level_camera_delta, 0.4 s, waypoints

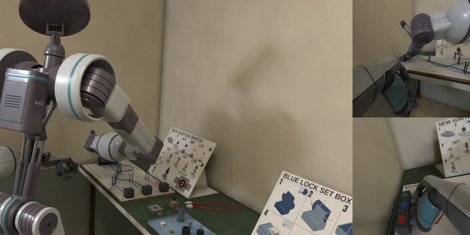R -362 642 2069, -24 73 65, 95 4 30, 0, tips 19 44 132, 27 72 137, 9 56 78. L -510 671 1827, 56 82 4, -32 26 -91, 10, tips 24 -37 134, 26 -79 135, 8 -54 93. Base. Camera 1481, 1 17 99, 100 -6 0

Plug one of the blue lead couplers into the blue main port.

R504501493500500500500t507519491i504481488m500500500 L500500500t500499499i500500500m500500500 B500500500
